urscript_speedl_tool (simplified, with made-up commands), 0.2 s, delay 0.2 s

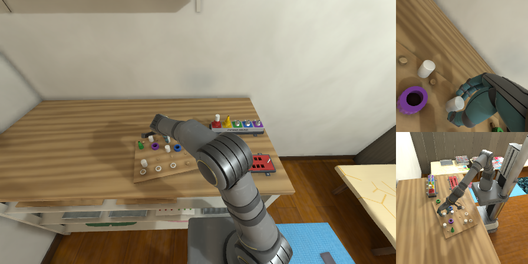R -151 547 492, 0 100 0, -5 0 100, 31, tips 12 17 104, 20 61 105, 5 61 105. Base. Camera 583, 0 72 70, 100 0 0

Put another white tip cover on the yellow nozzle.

speedl(in_tool([0.000, 0.000, 0.000, 0.00, 0.00, 0.00]), a=5)
rq_move(194)
set_thumb([0.000, 0.010, 0.000])
set_index([0.000, -0.012, 0.000])
set_middle([0.000, -0.008, 0.000])
set_base([0.000, 0.000, 0.00])
